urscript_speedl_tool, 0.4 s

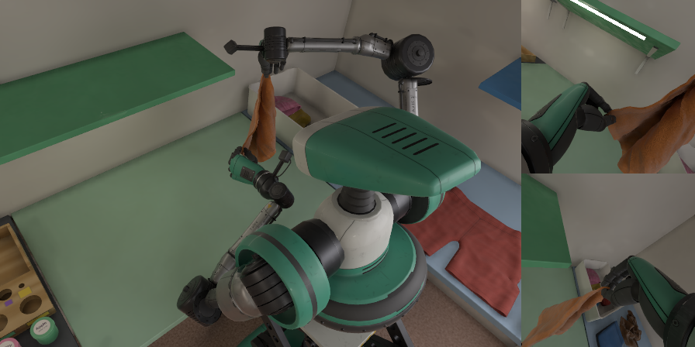R 68 591 957, 8 96 25, -3 -25 97, 0, tips 14 40 124, 21 55 125, 4 54 125, -12 49 122, -28 51 109. L 17 801 852, -5 31 95, 98 20 -2, 0, tips 15 -38 125, 16 -54 126, 6 -45 62, -10 -43 56, -22 -42 51. Base. Camera 1015, 6 72 69, 100 -9 0

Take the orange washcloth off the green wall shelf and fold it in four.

speedl(in_tool([-0.039, -0.010, 0.037, 0.00, 0.18, -0.36]), a=5) # right
rq_move(255) # right
set_thumb([0.000, 0.000, 0.000]) # right
set_index([0.000, 0.000, 0.000]) # right
set_middle([0.000, 0.000, 0.000]) # right
set_ring([0.000, 0.000, 0.000]) # right
set_little([0.000, 0.000, 0.000]) # right
speedl(in_tool([0.004, -0.038, -0.053, -0.31, -0.21, 0.30]), a=5) # left
rq_move(254) # left
set_thumb([0.000, 0.000, 0.000]) # left
set_index([0.000, 0.000, 0.000]) # left
set_middle([0.000, 0.000, 0.000]) # left
set_ring([0.000, 0.000, 0.000]) # left
set_little([0.000, 0.000, 0.000]) # left
set_base([0.000, 0.000, 0.000])
